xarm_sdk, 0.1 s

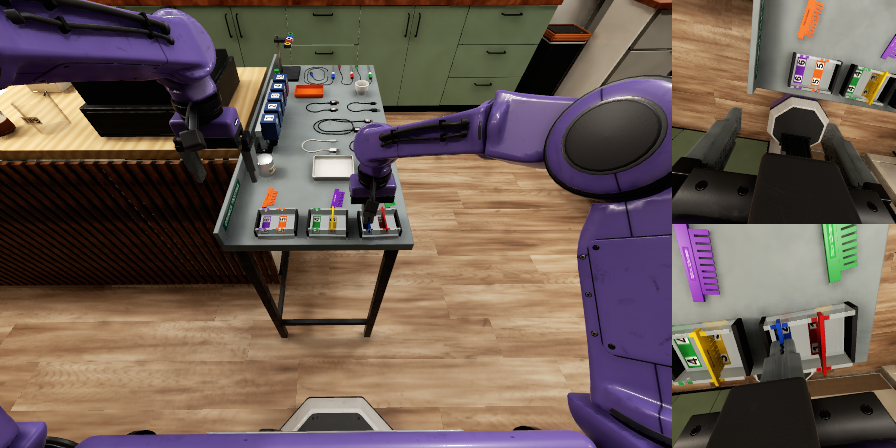R 557 -84 39, 0 0 -100, 4 -100 0, 3. L 528 206 205, 0 0 -100, 0 -100 0, 94. Camera 125 -1 552, 62 -1 -78, -1 -100 0
right.set_servo_cartesian([556.7, -83.6, 39.2, -179.9, 0.0, 2.4])
right.set_gripper_position(25)
left.set_servo_cartesian([528.5, 206.0, 205.4, 180.0, 0.0, 0.0])
left.set_gripper_position(850)

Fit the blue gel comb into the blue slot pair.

right.set_servo_cartesian([555.8, -83.6, 38.0, -179.9, 0.0, 2.4])
right.set_gripper_position(215)
left.set_servo_cartesian([528.8, 205.8, 205.5, 180.0, 0.0, 0.0])
